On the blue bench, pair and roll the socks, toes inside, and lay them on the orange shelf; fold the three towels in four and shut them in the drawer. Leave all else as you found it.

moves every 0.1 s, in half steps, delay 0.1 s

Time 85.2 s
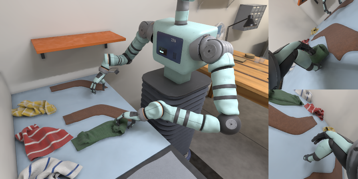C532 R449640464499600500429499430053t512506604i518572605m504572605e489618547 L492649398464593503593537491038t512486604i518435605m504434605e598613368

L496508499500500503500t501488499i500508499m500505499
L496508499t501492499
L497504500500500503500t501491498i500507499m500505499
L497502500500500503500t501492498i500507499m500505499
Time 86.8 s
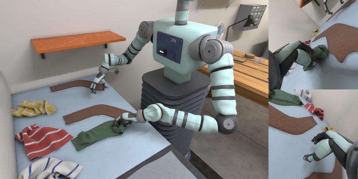C532 R449640464499600500429499430053t512506604i518572605m504572605e489618547 L489650399457590504590543491008t513468603i517449605m504447604e597616371

Lt501493498i500507498
Lm500504500
Lm500504499
Lt501492498i500507498
L502504501501498498500m500504499
L508498506499498487500i500508498
L516490509497496476500m500505499
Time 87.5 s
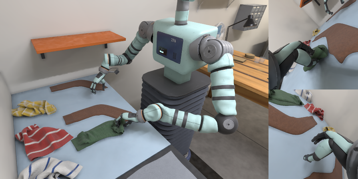C532 R449640464499600500429499430053t512506604i518572605m504572605e489618547 L489649399461592503592539492007t514468603i518449605m504448605e597615370

L519486511496496470500t500491496
L521484512498496469500i499508497m500505498
L521484512499494470500t500490496i499508497
L518486513500492473500e465490490
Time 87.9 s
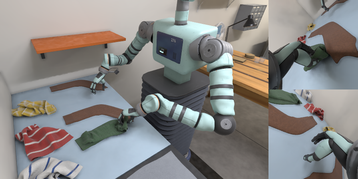C532 R449640464499600500429500430053t512506604i518572605m504572605e489618547 L494646401483598501598517495006t513469603i518451605m504450605e591613367

L515486510500490473500
L516488509500490473500
L516488509500490473500
L514488508500488473500
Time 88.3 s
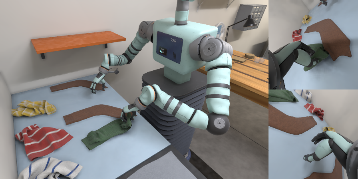C532 R449640464499600500429500430053t512506604i518572605m504572605e489618547 L498643403503600500600497503006t513469603i518451605m504450605e583612366

L502492504501488474500
L490494500503488475500
L485494497503488475500
L485496497503488475500
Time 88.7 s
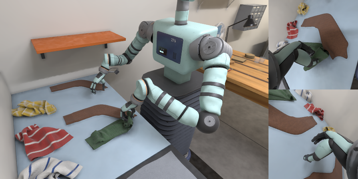C532 R449640464499600500429500430053t512506604i518572605m504572605e489618547 L498641404522597503597477512006t513469603i518451605m504450604e572610367

L485496497502486477500
L485496497502486477500
L483500496506486475500
L482504494509484474500
